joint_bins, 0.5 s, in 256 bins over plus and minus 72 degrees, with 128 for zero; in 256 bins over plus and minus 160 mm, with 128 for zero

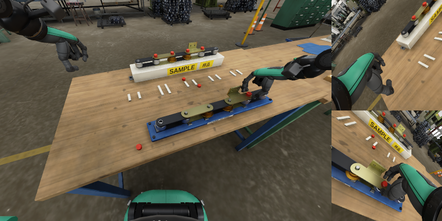R joints 76 85 -64 108 87 -56 3, 522 -359 77, 1 0 -100, 94 35 1, 31, tips 15 23 124, 24 70 125, 6 70 125, -10 41 65, -22 40 59. L joints 110 73 -82 109 77 -75 37, 545 308 182, 0 0 -100, -100 1 0, 30, tips 16 -16 107, 16 -77 107, 6 -44 74, -10 -40 66, -22 -39 60. Torso joints 199. Base. Head 0 40. Camera 161 0 391, 64 0 -77, 0 -100 0

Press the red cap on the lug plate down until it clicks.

131 125 131 126 128 123 128 83 128 128 128 128 128 128 128 128 128 128 128 128 129 128 129 128 128 128 128 128 128 128 80 128 128 128 128 128 128 128 128 128 128 128 128 128 128 128 128 128 128 128 128 128
